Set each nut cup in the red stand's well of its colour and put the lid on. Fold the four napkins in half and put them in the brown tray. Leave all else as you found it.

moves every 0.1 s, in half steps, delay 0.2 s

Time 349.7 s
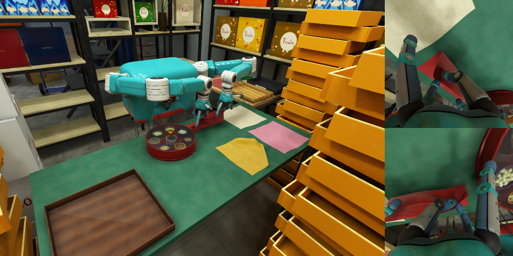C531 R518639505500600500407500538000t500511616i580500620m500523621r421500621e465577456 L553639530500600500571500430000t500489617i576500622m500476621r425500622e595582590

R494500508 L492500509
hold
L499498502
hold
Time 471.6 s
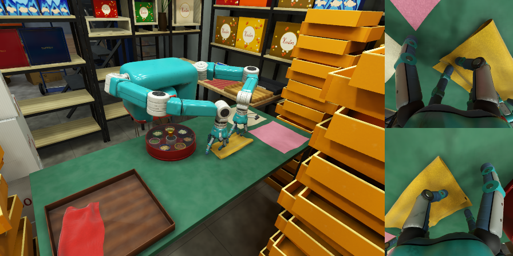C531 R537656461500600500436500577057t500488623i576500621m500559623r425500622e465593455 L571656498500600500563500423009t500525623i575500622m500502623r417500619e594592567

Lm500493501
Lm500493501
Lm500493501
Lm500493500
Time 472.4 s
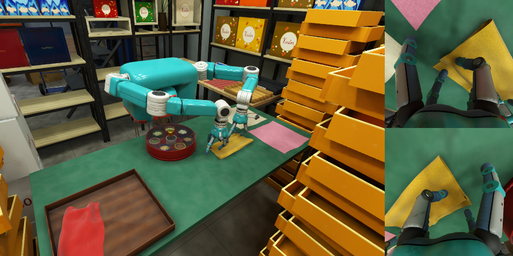C531 R537654461500600500435500576057t500488623i576500621m500559623r425500622e465593455 L571655498500600500563500423024t500525623i575500622m500487624r417500619e594592567

R504476499500476500500 L509466516500492500500m500493499
R502488501500474500500 L512472526500490500500m500492500
R501496502500480500500 L508482520500492500500m500490500
Lm500489501
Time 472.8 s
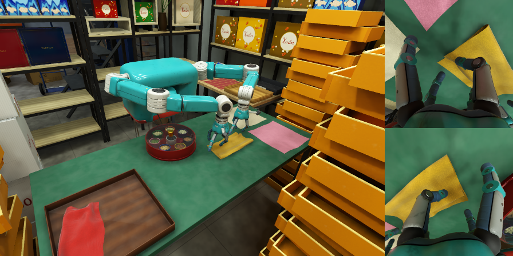C531 R538649461500600500425500566057t500488623i576500621m500559623r425500622e466590455 L572649501500600500567500425032t500525623i575500622m500479623r417500619e594589569

Lm500489500
L498498501m500488500
R501496502500500500500t500492501i520500487m500496500r479500487 L499498502t500505500i521500486m500501499r487500490
R501496502500490500500t500477500m500488500 L505494515500494500500t500514500m500496499
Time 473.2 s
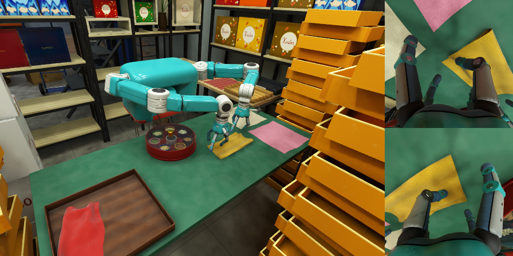C531 R538649461500600500421500561057t500488623i576500621m500559623r425500622e466590455 L573647502500600500568500427044t500525623i575500622m500467624r417500619e595588572

R502494501500476500500i516500489m500488500 L513492529500488500500t500521500m500489499
R502494501500470500500m500488500 L515490537500486500500t500525500i506500495m500479500r497500497
R502494501500468500500m500488500 L516490539500484500500t500526500i503500498m500474500r498500498
R504494499500468500500m500488500 L515490537500484500500t500527500m500473500
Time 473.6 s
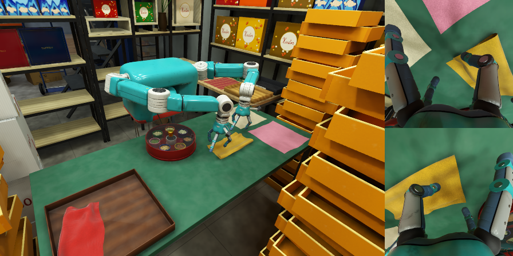C531 R538649461500600500414500552067t500468623i595500610m500549623r405500610e466590456 L575647506500600500572500431070t500542623i594500610m500459623r405500610e595587575

R504494501500468500500t500506499m500493499 L515490537500484500500t500517500m500481500
R504496501500470500500t500500501m500498500 L516490539500484500500t500509499m500490499
R504498501498470501500t500503499m500494499 L516490539500484500500
R502498501498468501500t500497500m500498500 L515490537500484500500
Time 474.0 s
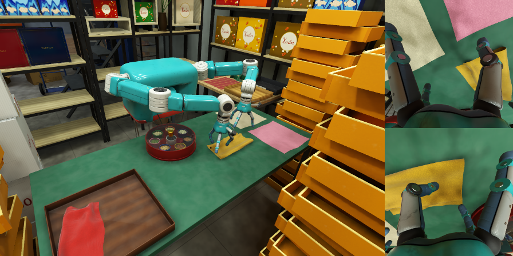C531 R539648461500600500405500530055t500468623i596500609m500537623r404500609e467590457 L578645514500600500580500440126t500571624i597500608m500429624r404500608e595585584

R502498501500468500500 L515492537500484500500
R502498501500470500500m500500501 L513494538500484500500
R502498501500470500500 L514494540502484499500
R502498501499470498500 L512496538502484499500
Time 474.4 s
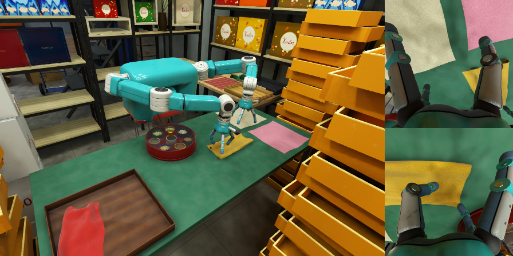C531 R540649460500600500400500507055t500466623i596500609m500535623r404500609e468590458 L582644522500600500587500450126t500573623i597500608m500428623r404500608e595582593

R501500502499470498500 L509500537500484500500
R500500500500468500500 L507504538500484500500
R500500500500468500500 L507506538500484500500
R501500502500470500500 L507506538500484500500
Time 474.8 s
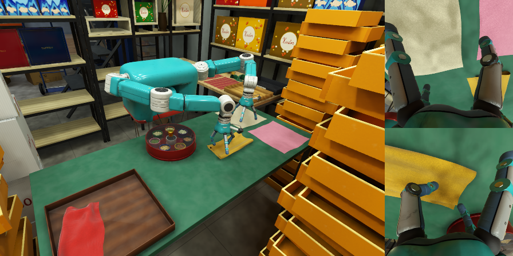C531 R541649461500600500401500484055t500466623i596500609m500535623r404500609e468590459 L585644530500600500592500461126t500573623i597500608m500428623r404500608e593580601

R499500502500470500500 L505506536500486500500
R499500502500468500500 L505506538500486500500
R501500502500470500500 L505508536500484500500
R501500502500474500500 L505506532500486500500
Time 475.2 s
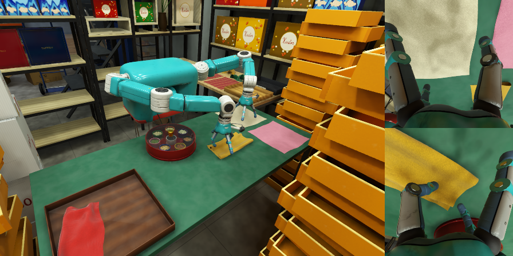C531 R541650461500600500408500462055t500466623i596500609m500535623r404500609e469591459 L586646538500600500596500472126t500573623i597500608m500428623r404500608e591578608

R499500502500478500500 L504504526500488500500
R498500501500484500500 L502502520500492500500
R500498500498490501500 L502500512500496500500
L500498506500498500500
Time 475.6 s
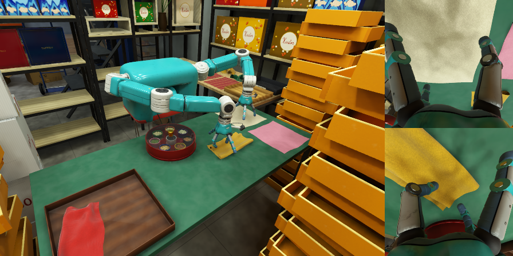C531 R541650461500600500416500445055t500466623i596500609m500535623r404500609e469591459 L587648544500600500598500482126t500573623i597500608m500428623r404500608e588576614

hold
hold
hold
R499502502 L501498502
R499508502
